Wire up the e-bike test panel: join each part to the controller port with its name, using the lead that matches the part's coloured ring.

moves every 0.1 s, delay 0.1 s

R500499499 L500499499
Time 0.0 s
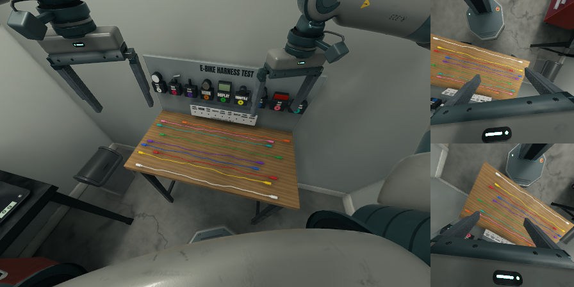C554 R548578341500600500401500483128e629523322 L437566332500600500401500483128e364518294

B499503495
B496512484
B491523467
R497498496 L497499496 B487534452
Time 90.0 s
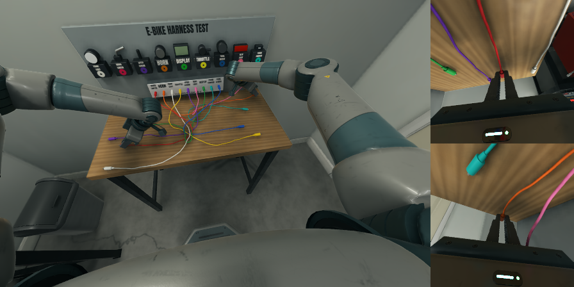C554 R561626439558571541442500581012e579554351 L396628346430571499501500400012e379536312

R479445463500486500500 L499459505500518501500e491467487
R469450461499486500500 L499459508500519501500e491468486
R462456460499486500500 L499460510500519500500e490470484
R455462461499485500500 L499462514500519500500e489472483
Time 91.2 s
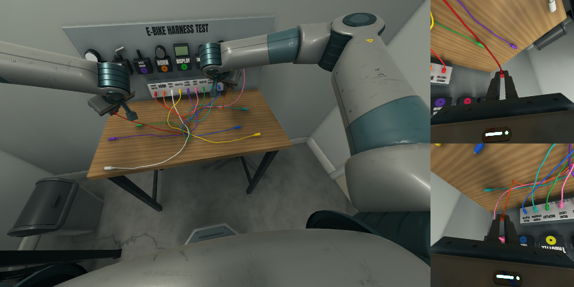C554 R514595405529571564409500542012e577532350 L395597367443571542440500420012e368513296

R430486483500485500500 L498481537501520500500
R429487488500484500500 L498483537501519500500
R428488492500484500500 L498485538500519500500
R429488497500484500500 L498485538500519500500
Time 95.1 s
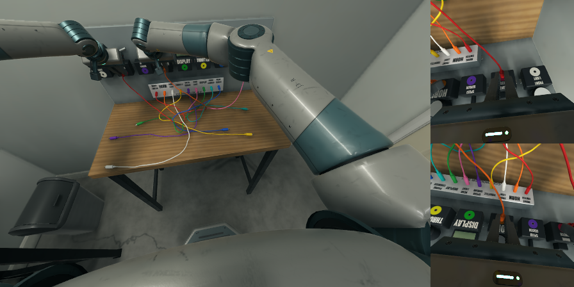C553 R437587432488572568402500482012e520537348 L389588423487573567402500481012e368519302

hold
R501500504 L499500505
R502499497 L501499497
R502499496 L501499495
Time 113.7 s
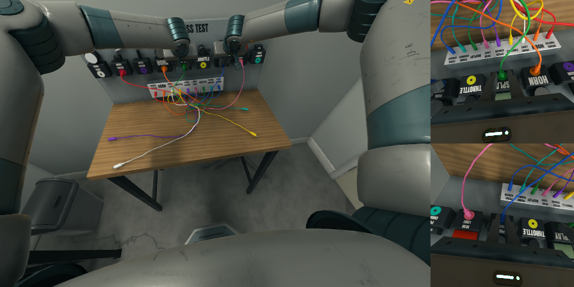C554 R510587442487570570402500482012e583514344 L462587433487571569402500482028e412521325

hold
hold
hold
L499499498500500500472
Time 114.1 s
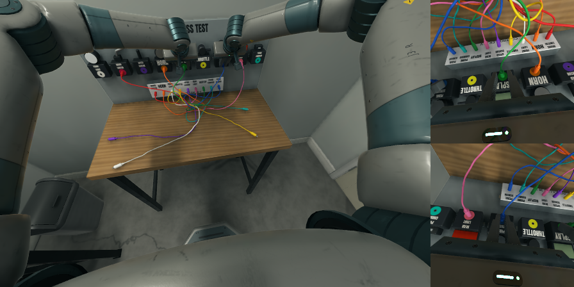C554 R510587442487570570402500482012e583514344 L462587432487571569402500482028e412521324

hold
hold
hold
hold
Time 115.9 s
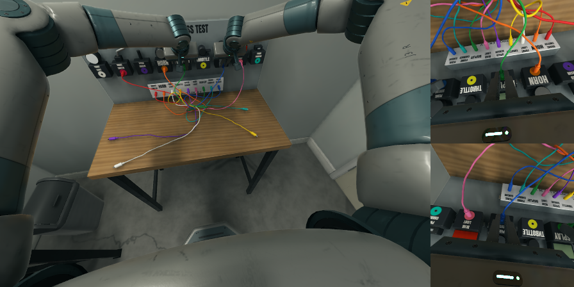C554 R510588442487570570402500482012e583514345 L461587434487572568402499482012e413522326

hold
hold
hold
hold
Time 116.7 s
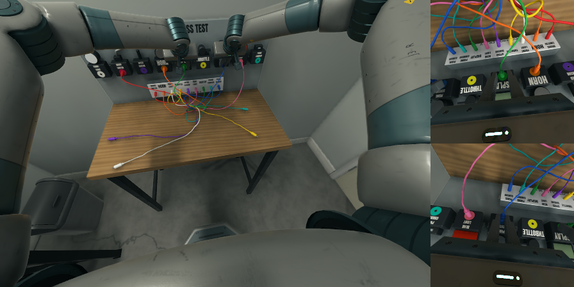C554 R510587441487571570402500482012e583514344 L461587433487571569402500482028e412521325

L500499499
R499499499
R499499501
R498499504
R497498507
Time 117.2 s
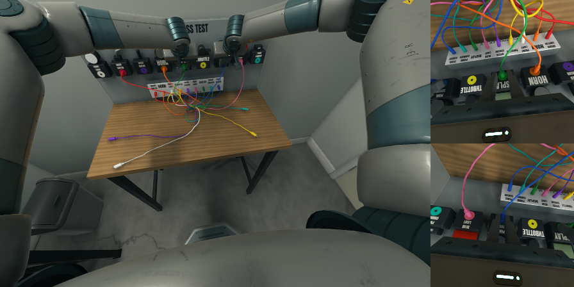C554 R510587442487571569402500482012e583514344 L461587433487571569402500482028e412522325

R497498511
R497498512
hold
hold
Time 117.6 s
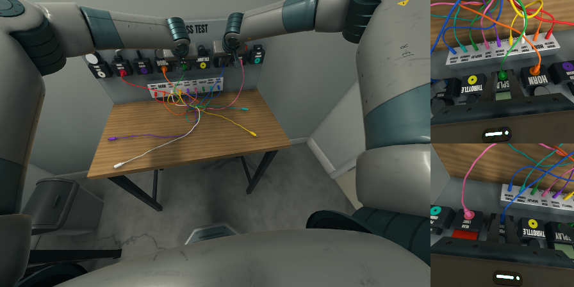C554 R509587443487572568402500482012e581515346 L461587433487571570402500482028e412522326

hold
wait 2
L498501501
L498502502
L497502503
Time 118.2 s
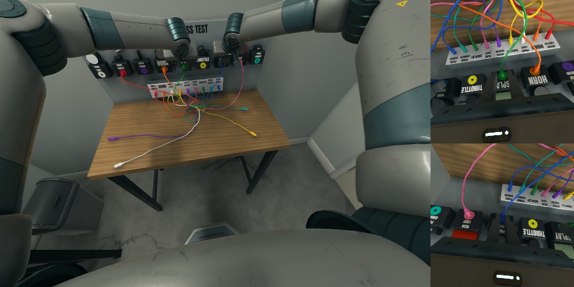C554 R509588443487572568402500482012e581515346 L461587434487571569402500482028e412522327

L498502502
hold
hold
R498499504
R500499498
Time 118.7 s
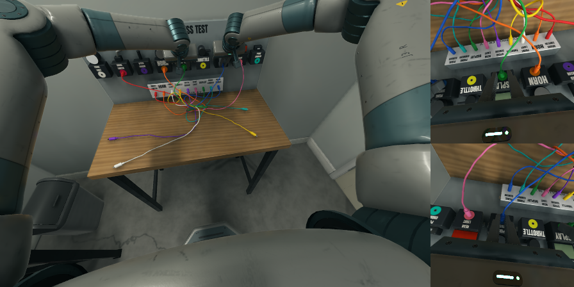C554 R509588443487572568402500482012e581515346 L461588434487571569402500482028e412523327

R500499496
hold
hold
hold
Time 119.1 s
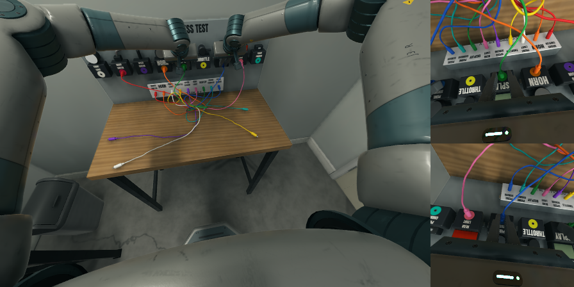C554 R510587442487571570402500482012e583514344 L461588433487571569402500482028e412522325

hold
hold
R499499497500500500516
hold
hold
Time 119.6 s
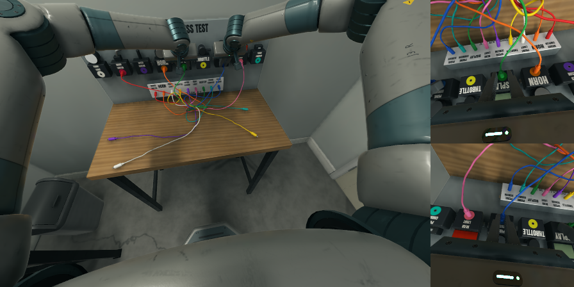C554 R510588441487570570402500482028e583514344 L461588433487571569402500482028e412522325

hold
R500498499
R500498498 L500499498
R501495493 L500495493500499500500
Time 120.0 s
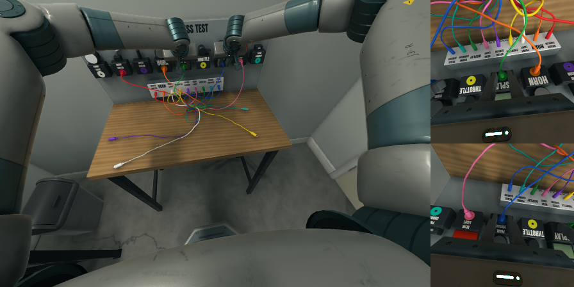C554 R510587441487571570402500482028e583514344 L461588433487571569402500482028e412522325

R503489486500501500500 L500489484e497490496
R506484475500505500500 L497484470500495500500e493482492
R510481465500512500500 L491483452500489500500e490475489
R514483457500518500500 L484488439500483500500e488476488
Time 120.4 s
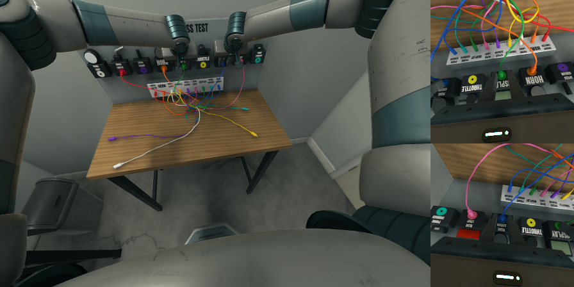C554 R511583435490570570401499487028e586510341 L460584425484571569403500478028e410516322

R517487452500522499500 L477495431500479500500e487479488
R520493451500524499500 L471505430500478500500e486485489
R522499450500525499500 L468511430500477500500e487490491
R524505451499525500500 L466516431499477500500e487495493
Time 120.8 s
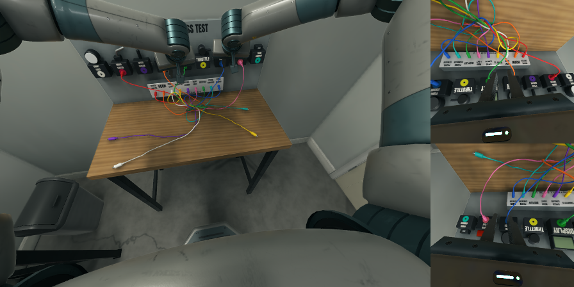C554 R517580422506570571400500509028e585504340 L454583406471570565409500458028e406510319

R525509451499525500500 L465519431499477500500e488499495
R527514453499525500500 L465521431499477500500e489502496
R527519456500524499500 L465522432499477500500e490506498
R527526461500524499500 L465523432499476501500e490508499
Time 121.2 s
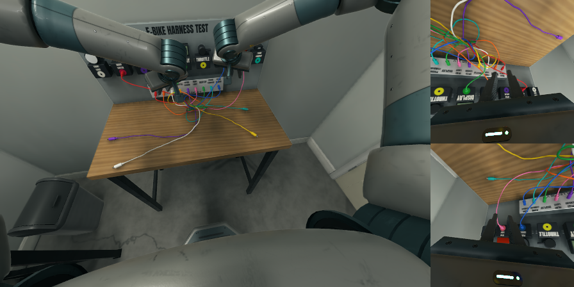C554 R526584405527571565408499539028e582501339 L441590381454571554424501434028e400509316

R526533466499524499500 L465525433499476501500e489510500
R525540473499525500500 L465526433499476501500e489514501
R523544479499525500500 L466528433499477500500e488517501
R521547486500525500500 L467529433499477500500e486520501
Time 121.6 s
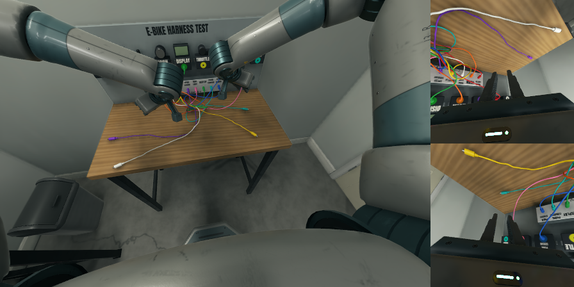C554 R535597395544571555422500563028e577506343 L430599360442571540444501417028e396512316

R518548493500524500500 L466530434499477500500e486524501
R516549502500524500500 L465531436499476500500e483526500
R513547513500524500500 L463533438499476500500e480529498
R509541520500522500500 L463532445499478500500
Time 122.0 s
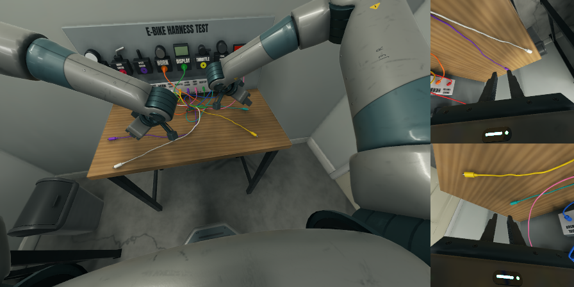C554 R540611394556571542440500580028e572516347 L420608342434571526464501407028e392517316

R504530524500518500500 L466528456499482501500e472535493
R501520525500515500500 L470524466499485500500e461557487
R499513525500513500500 L472522473500487500500e454570481
R498509526501512500500 L470522479500487500500e458563478
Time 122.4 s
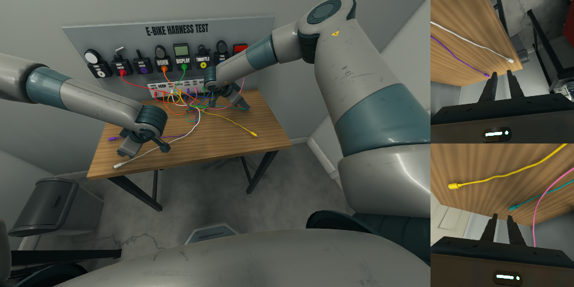C554 R541621402564571529459500591028e564528351 L409617327431571511484500401028e383529313

R497506524501510500500 L471519486500490501500e471541481
R497504520501507500500 L478514491500493501500
R499502514 L487509495
hold
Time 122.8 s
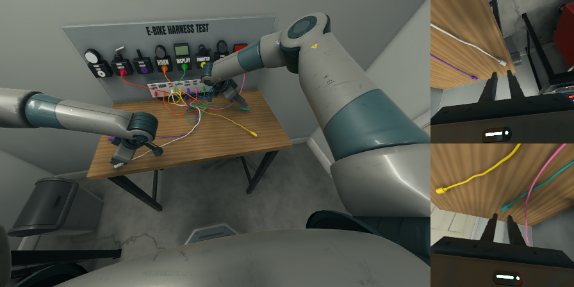C554 R540624411568571521470500595028e556536352 L400624323429571503495500400028e370546306

hold
hold
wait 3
L502498498
R501499500
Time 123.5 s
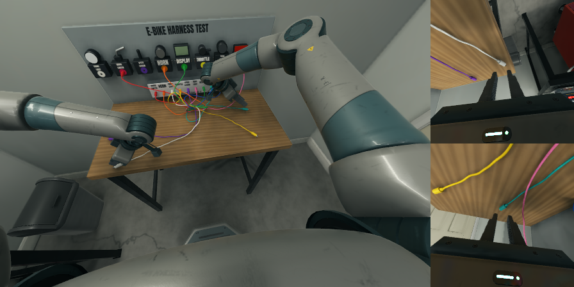C554 R540624412567571522470500595028e556536352 L400624323429571503495500400028e370546306

L502497498
hold
hold
L501499499
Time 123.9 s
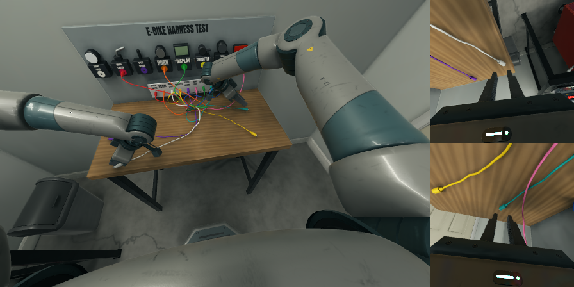C554 R540624412567571522470500595028e556536352 L400624323429571503495500400028e370546306

hold
R501499499500500500507 L501500499500500500509
R504504500500503500500 L497505499500498500500
R509511501500506500500 L492512500500494500500e494513496
R512520502500508500500 L489521500500492500500e493523493
R512527502500508500500 L489527501500492500500e494527494
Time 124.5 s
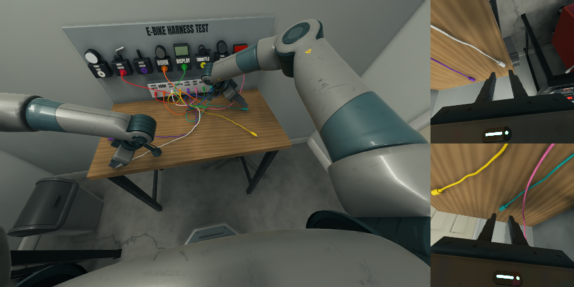C554 R542626413568571519474500596035e555537353 L398626323429571501499500400037e369547306

R509525501500506500500e496530502 L493525500e495526495
R506521499e499527501 L496520499501497500500
R503512499e501520500 L499512499
R502505499
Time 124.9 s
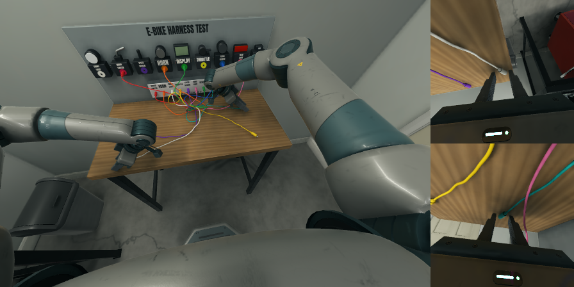C554 R545635413569571514480500598035e555548353 L396635323430571496505500400037e368557303

L501501499500500500500
hold
hold
R501499499500500500465 L501499499500500500463
hold
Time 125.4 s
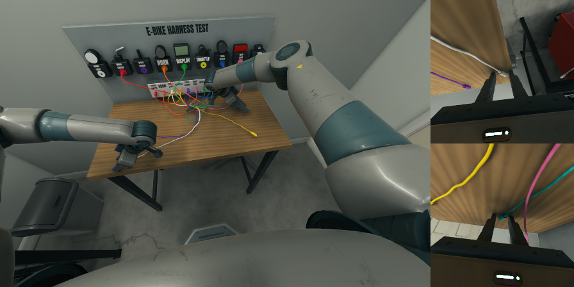C554 R545635413569571514480500598035e555548353 L396635323430571496505500400037e368557303

hold
hold
hold
hold
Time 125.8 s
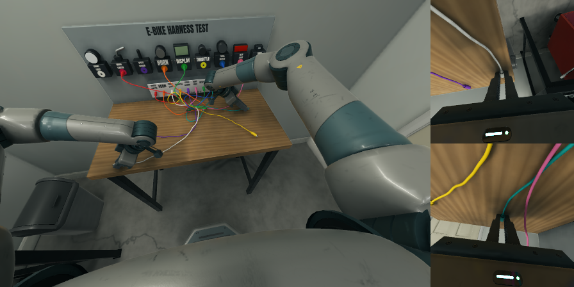C554 R545635413569571514480500598012e555548353 L396635323430571496505500400012e368557303

hold
R500491499500498500500 L500489499500502500500
R501483499500494500500 L500478500500505500500e500477501
R501473499500488500500 L499463503500511500500
R502468499500483501500 L499452505500516500500e501437499
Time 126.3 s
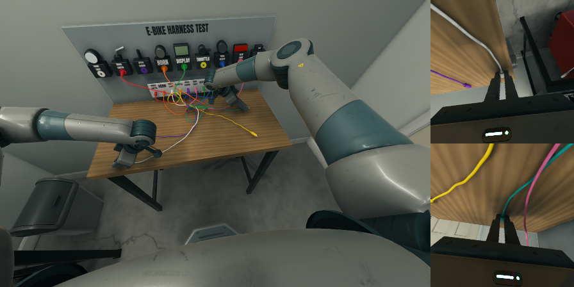C554 R545633413569570517476500597012e558544353 L396632323430571499502500400012e367552303

R502465499500480501500 L497447510500519500500e497435492
R503464500500478500500 L494444516500520501500e494438486
R503464501500477500500 L492447523500521501500e488453478
R503464501500477500500 L489451530500521501500
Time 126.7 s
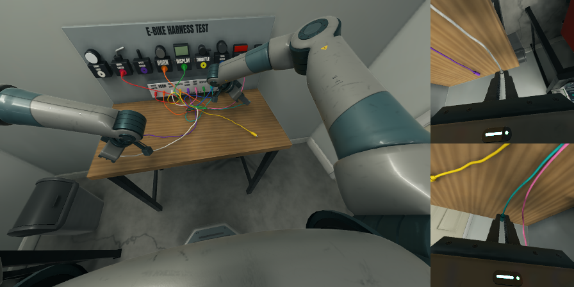C554 R545621414563571532454500589012e568531351 L394615327431571514480500402012e364531299

R504464502500477500500e538475490 L486458537500522500500
R506464502500477500500e543482489 L484464543500522500500
R508464503500477500500e545484487 L483470547501522500500
R509465505500477500500 L483475549501522500500
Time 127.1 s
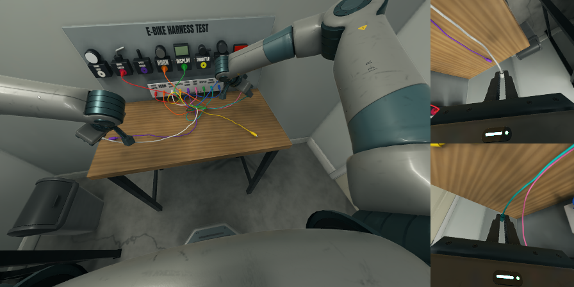C554 R546611414554571546435500576012e578524349 L390603338436571528460500408012e360524291

R511466507500477500500 L482478551501522500500
R514468509500477500500 L481480552501522500500
R516470511500477500500 L480481552501522501500
R518472514500477500500 L481482552501522501500
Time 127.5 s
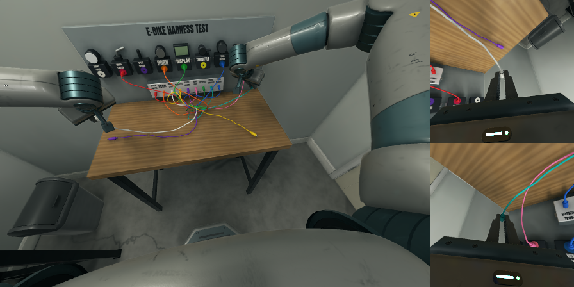C554 R550599417537571560415500553012e597517341 L384595357446572545436500423012e352522280

R518474517500477500500 L481483553501523500500
R518477520500477500500e544504478 L481485553501523500500
R517479523500477500500e542512480 L480487554501522500500
R516482526500477500500 L481489553501522500500
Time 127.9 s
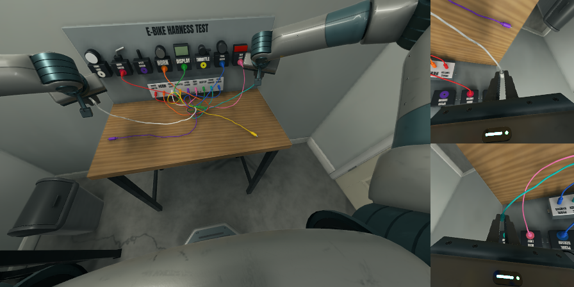C554 R555592422523571567405500532012e608515335 L378590373457571555421500439012e349523275

R513486528501477501500 L482491553501521500500e499503500
R510491529501478501500 L484493551501521500500e502504506
R505494528501479500500 L485495548501519500500e505503511
R502496527501481500500 L488497544501517500500e507504515
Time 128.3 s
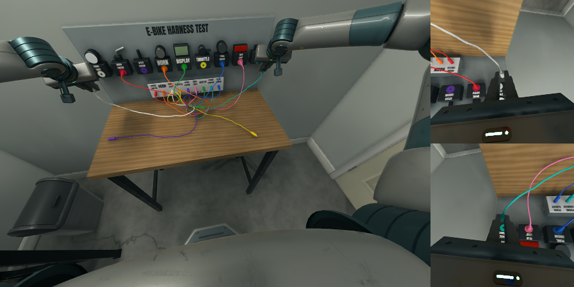C554 R559587433502571570400500503012e620520329 L371587392474571565407500463012e348524275

R501498524501484500500 L490499538501515500500
R500499521501487500500 L492501533501513499500
R499499519501491500500 L494501527
R497500517 L496501522500505500500
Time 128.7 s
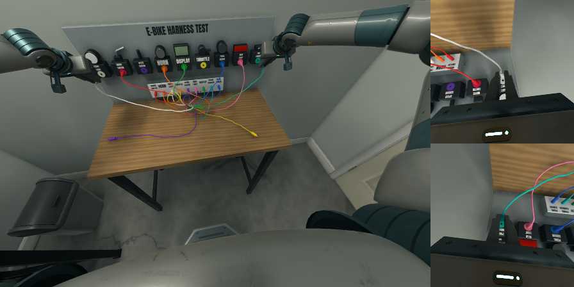C554 R560587440491571570401500487012e621522329 L367587404484571569402500478012e350525278

R497501514500498500500 L498502515500502500500
R498501510500499500500 L498501510
R500500506 L499500505
hold
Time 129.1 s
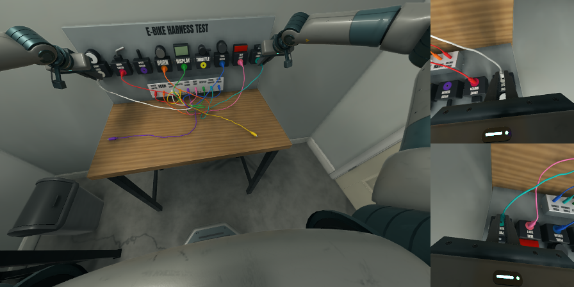C554 R559587446487571569402500482012e618523331 L366587411488571569402500482012e352527282

L501499499
hold
hold
hold
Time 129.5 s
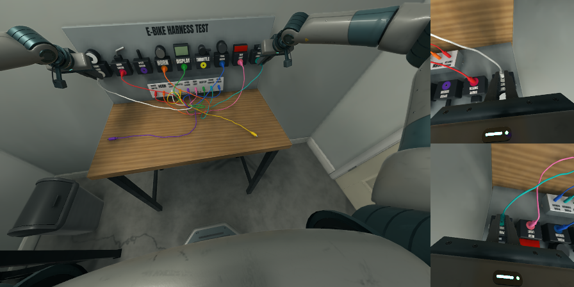C554 R559587446487571570402500482012e618523332 L366587411488571569402500482012e352527282

R500499498
R499499498
hold
hold
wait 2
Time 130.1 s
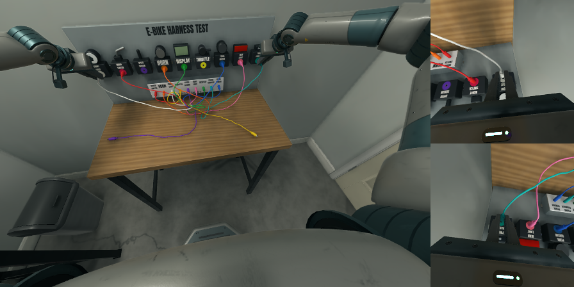C554 R559587446487571569402500482012e618523332 L366587411488571569402500482012e352527282

R500499502 L499499502
R499499506 L498499506
R498499511 L498499512
R497500516 L497499516
R497500518 L497499519e514501520
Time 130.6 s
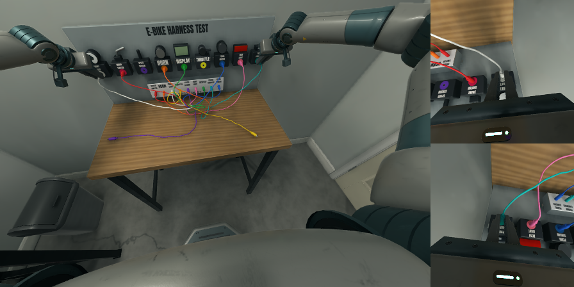C554 R558587449487571569402500482012e615524334 L365588414488572569402500482012e354527285

R496500521 L496499522
R496500520 L496500520
hold
L497500515
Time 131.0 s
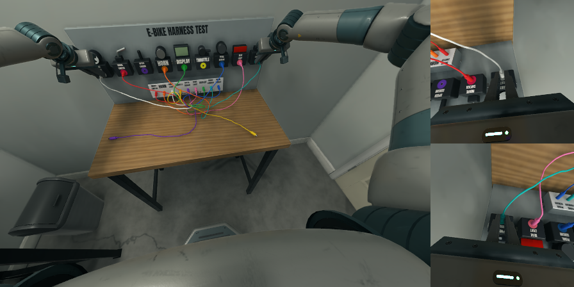C553 R557588454487573568402500482012e610525339 L365587419488573567402500482012e357527292

hold
hold
hold
R499500505 L499500506504500501500
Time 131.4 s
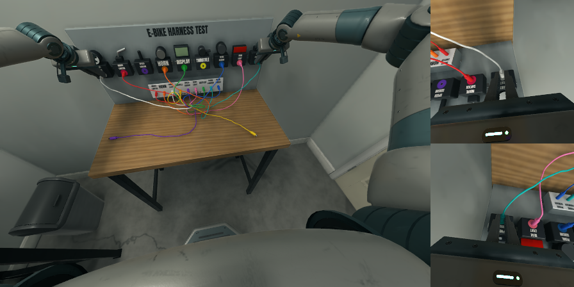C553 R557588454487573567402500482012e610525339 L365588419488573567402500482012e357527293

R500499498 L501499498
R500499496 L501499496
hold
R500499497
